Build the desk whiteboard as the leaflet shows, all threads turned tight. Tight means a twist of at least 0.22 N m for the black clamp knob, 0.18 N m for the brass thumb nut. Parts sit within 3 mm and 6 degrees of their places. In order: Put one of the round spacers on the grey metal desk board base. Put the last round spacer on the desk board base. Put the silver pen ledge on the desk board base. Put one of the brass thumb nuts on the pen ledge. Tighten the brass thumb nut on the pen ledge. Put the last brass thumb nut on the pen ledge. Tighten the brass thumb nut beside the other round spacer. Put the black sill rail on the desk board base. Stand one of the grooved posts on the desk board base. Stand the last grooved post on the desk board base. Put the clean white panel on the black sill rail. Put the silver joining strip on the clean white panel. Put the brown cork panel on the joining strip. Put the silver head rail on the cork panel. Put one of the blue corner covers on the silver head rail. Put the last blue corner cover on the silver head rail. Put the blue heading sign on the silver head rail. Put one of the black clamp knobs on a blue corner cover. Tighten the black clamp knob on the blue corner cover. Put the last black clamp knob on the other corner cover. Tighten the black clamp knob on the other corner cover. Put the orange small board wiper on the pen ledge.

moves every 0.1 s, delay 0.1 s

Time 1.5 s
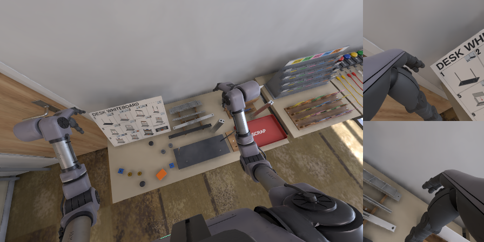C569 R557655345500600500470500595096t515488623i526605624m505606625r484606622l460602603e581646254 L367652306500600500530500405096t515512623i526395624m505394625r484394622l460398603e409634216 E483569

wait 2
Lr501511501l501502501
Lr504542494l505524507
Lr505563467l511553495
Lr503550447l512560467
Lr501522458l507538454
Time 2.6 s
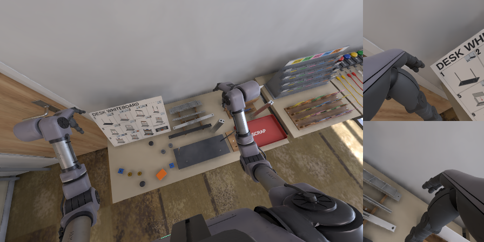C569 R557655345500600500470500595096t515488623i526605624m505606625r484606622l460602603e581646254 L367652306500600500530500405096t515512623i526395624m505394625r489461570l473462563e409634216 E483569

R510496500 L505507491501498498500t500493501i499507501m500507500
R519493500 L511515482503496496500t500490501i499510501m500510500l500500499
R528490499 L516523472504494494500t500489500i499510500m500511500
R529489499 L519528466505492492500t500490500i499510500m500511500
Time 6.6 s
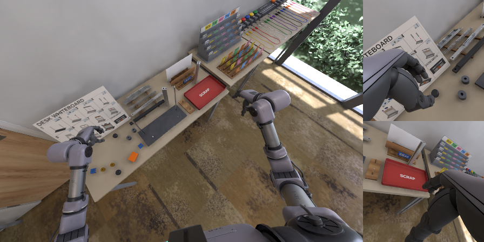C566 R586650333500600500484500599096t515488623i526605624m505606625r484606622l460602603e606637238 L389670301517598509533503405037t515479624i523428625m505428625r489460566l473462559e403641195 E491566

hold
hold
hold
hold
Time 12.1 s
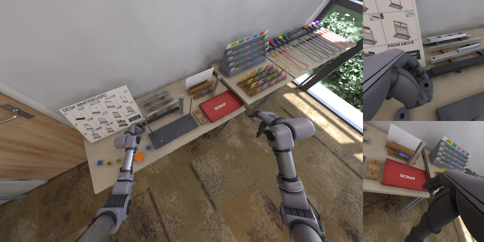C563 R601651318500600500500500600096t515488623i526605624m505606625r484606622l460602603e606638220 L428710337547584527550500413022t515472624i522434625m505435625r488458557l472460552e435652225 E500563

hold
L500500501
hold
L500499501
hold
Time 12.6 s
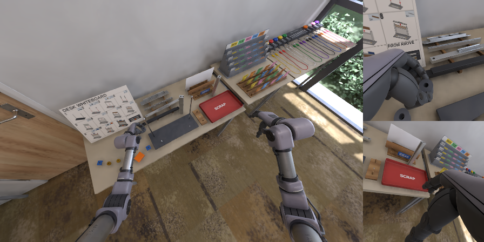C563 R601651318500600500500500600096t515488623i526605624m505606625r484606622l460602603e606638220 L428710338547584527550500413022t515472624i522434625m505435625r488457556l472460551e435652226 E500563

hold
hold
L500493500
L500483500
L500469500t504474490
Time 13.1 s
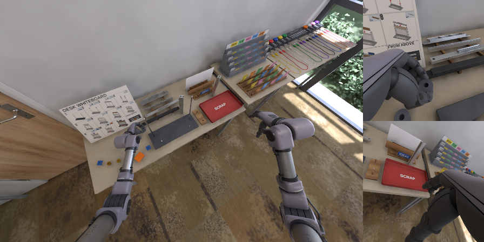C563 R601651318500600500500500600096t515488623i526605624m505606625r484606622l460602603e606638220 L428709338547584527550500413022t515472624i522434625m505435625r488457556l472460551e435652225 E500563

L501456501500501500500
L502450503500502500500
L504449506500503499500
L505448510500505499500
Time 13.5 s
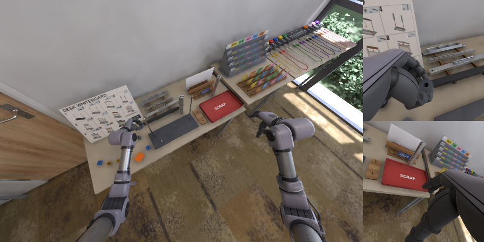C563 R601651318500600500500500600096t515488623i526605624m505606625r484606622l460602603e606638221 L429688339547584526548500412022t516471624i522433625m505435625r488457556l472460551e433652225 E500563

L506450512500507500500
L509449516500508500500
L511451518500509500500
L512452516500511500500
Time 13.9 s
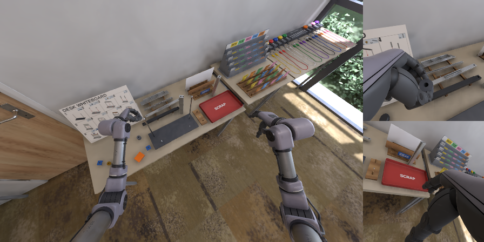C563 R601651318500600500500500600096t515488623i526605624m505606625r484606622l460602603e606638221 L432669343549584522541500409022t516471624i522433625m505435625r488457556l472460551e431649232 E500563

L513453510500512500500
L515457497500512501500
L518462483501513501500
L520470469501514502500
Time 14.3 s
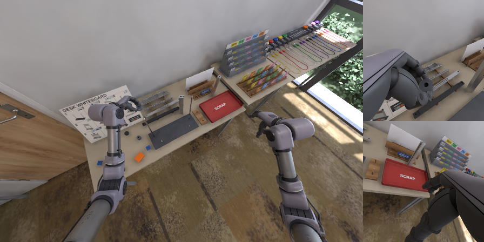C563 R601651318500600500500500600096t515488623i526605624m505606625r484606622l460602603e606638220 L438649347552585514525500403022t516471624i522433625m505435625r488457556l472460551e430644243 E500563

L519477461500514502500
L516484463500512502500
L512490470500509501500
L508499482500506500500
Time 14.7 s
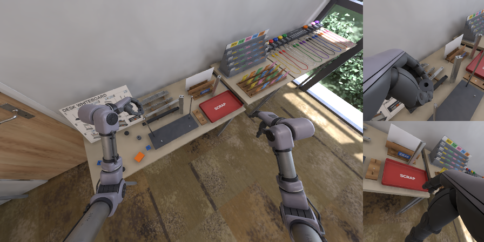C563 R601651318500600500500500600096t515488623i526605624m505606625r484606622l460602603e606638221 L446638332550586505506502400022t516471624i522433625m505435625r488457556l472460551e429646239 E500563

L504506491
L502506498
hold
L500501500
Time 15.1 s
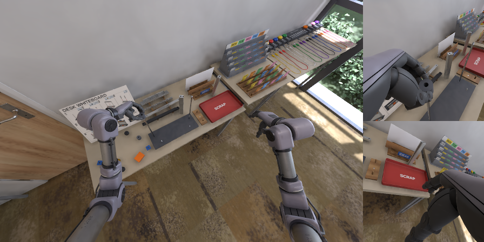C563 R601651318500600500500500600096t515488623i526605624m505606625r484606622l460602603e606638221 L448638326550586502500503400022t516471624i522433625m505435625r488457556l472460551e429647236 E500563

hold
hold
hold
L500502500
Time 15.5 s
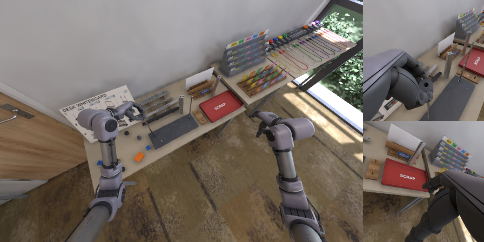C563 R601651318500600500500500600096t515488623i526605624m505606625r484606622l460602603e606638221 L448639326550586502500502400022t516471624i522433625m505435625r488457556l472460551e429647236 E500563

L500506500500501501500
L500508500
L500508500500500501500
L499509500
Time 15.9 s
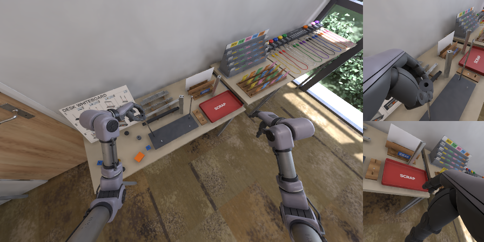C563 R601651318500600500500500600096t515488623i526605624m505606625r484606622l460602603e606638220 L448642326549587502499502400022t516471624i522433625m505435625r488457556l472460551e430648235 E500563

L500509500
L500508500500500501500
L500506500
L500503500t502475491i499514496m500514494
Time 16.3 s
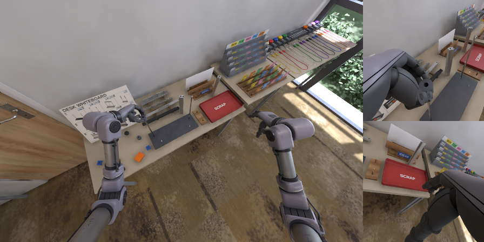C563 R601651318500600500500500600096t515488623i526605624m505606625r484606622l460602603e606638221 L448645326548587502499502400022t516471624i522433625m505435625r488457556l472460551e430649233 E500563

hold
hold
L500507500
L500516500
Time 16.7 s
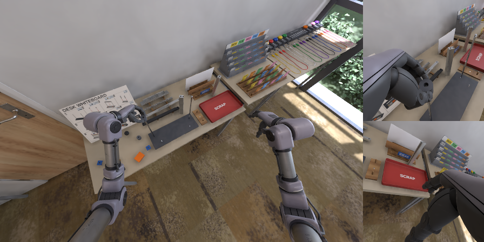C563 R601651318500600500500500600096t515488623i526605624m505606625r484606622l460602603e606638220 L448646326548588502500502400022t515471624i522433625m505435625r488457556l472460551e431649233 E500563

L500525499
L500532499
L500535500
L500535500
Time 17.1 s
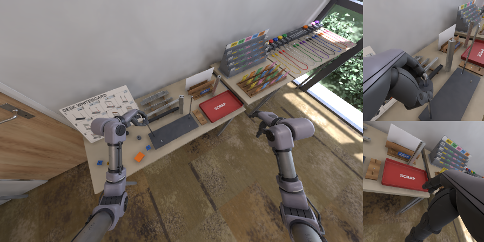C563 R601651318500600500500500600096t515488623i526605624m505606625r484606622l460602603e606638221 L448658326548587502499502400022t515471624i522433625m505435625r488457556l472460551e432651228 E500563

L500534500
L500535500
L500535500
L500535499
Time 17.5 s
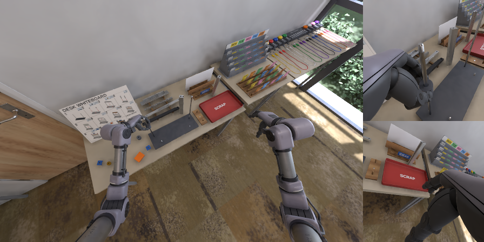C563 R601651318500600500500500600096t515488623i526605624m505606625r484606622l460602603e606638221 L448673326549587502499502400022t515471624i522433625m505435625r488457556l472460551e433652223 E500563

L500535499
L500534500
L499535500
L499534500
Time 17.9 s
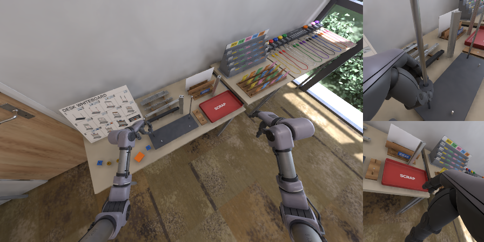C563 R601651318500600500500500600096t515488623i526605624m505606625r484606622l460602603e606638220 L448689326549587502499502400022t515471624i522433625m505435625r488457556l472460551e435653221 E500563

L500534500
L500534499
L500534499
L499532500
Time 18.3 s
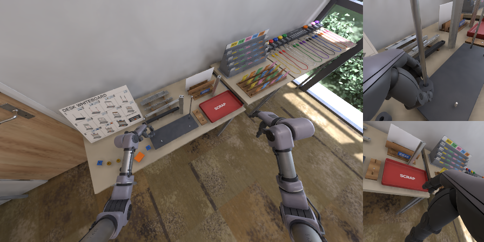C563 R601651318500600500500500600096t515488623i526605624m505606625r484606622l460602603e606638220 L448704326549587502499502400022t515471624i522433625m505435625r488457556l472460551e436653221 E500563

L499525500
L500515499
L500510499
L499508500
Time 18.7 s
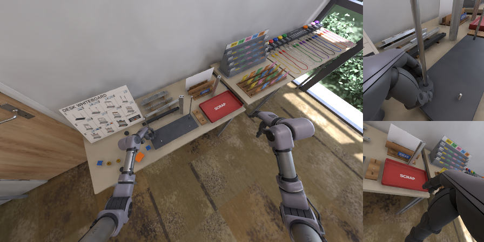C563 R601651318500600500500500600096t515488623i526605624m505606625r484606622l460602603e606638220 L448714326548587502499503400022t515471624i522433625m505435625r488457556l472460551e437653224 E500563

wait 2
L500501499
hold
Lt503481494i499511497m500511495
Lt501494498i500504499m500504498
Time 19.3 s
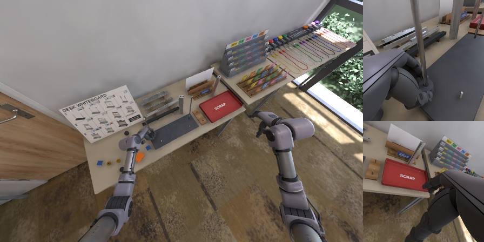C563 R601651318500600500500500600096t515488623i526605624m505606625r484606622l460602603e606638220 L448715326548587502500503400022t515471624i522433625m505435625r488457556l472460551e437653224 E500563

Lt500501500i500499500m500499500
hold
Lt499500500i500499500m500499500
Lt499500500m500499500
Lt500503500i500498500m500497500
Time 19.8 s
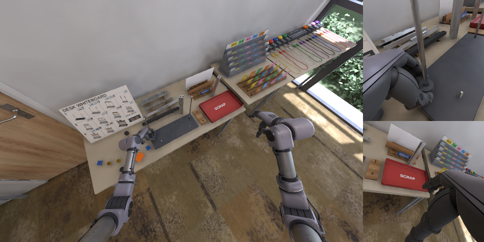C563 R601651318500600500500500600096t515488623i526605624m505606625r484606622l460602603e606638220 L448715326548588502500502400026t515473624i522431625m505433625r488457556l472460551e437653224 E500563

L500500500t500508500i501493500m500492500r500501503l500501502
Lt500508500i501491500m500492500r500501505l501502505
Li500495500m500495500r500501505l501503506
Lt500502500i500499500r500501506l500502505
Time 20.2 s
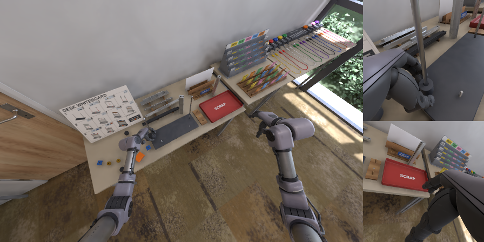C563 R601651318500600500500500600096t515488623i526605624m505606625r484606622l460602603e606638221 L448715326548588502500502400042t515481624i523423625m505425625r488458560l473462555e437653224 E500563

Li500502500r500501505l500500504
L499499500i500502500r500501504
L494495500
L487490499500499500500t500502500i500498500m500498500l500500501
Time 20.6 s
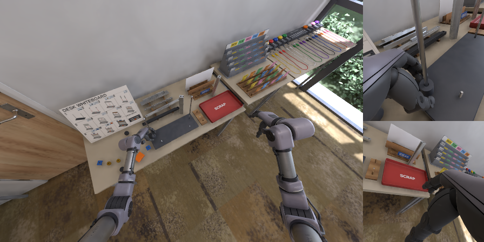C563 R601651318500600500500500600096t515488623i526605624m505606625r484606622l460602603e606638221 L447715326548587502500502400042t515482624i523425625m505425625r489460565l473462559e437653224 E500563

L478487498500495500500
L473487498500492499500m500498500
L476490498500491498500
L480495498500489498500
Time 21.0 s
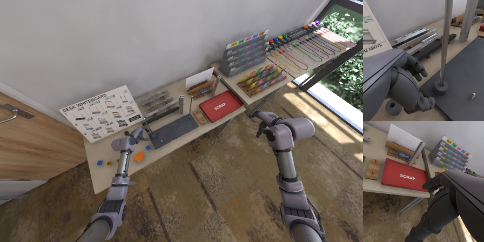C563 R601651318500600500500500600096t515488623i526605624m505606625r484606622l460602603e606638221 L438710325549587506508502400046t515483624i523423625m505423625r489460566l473462560e431653221 E500563

L479496498500486498500
L477497496499484498500
L474496496500483498500
L474496496500482498500
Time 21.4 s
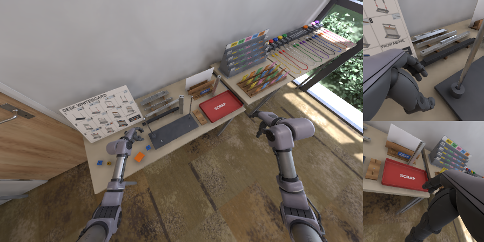C563 R601651318500600500500500600096t515488623i526605624m505606625r484606622l460602603e606638220 L428708325549586516530501405046t515483624i523423625m505423625r489460566l473462560e427653215 E500563

L479496497500484498500
L484497498500488498500
L490499499500493499500
hold
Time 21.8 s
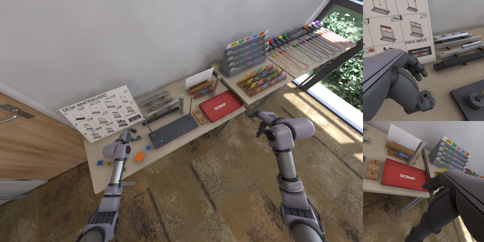C563 R601651318500600500500500600096t515488623i526605624m505606625r484606622l460602603e606638220 L419706324547584526549500413046t515483624i523423625m505423625r489460566l473462560e425653211 E500563

hold
hold
hold
hold
L500508500
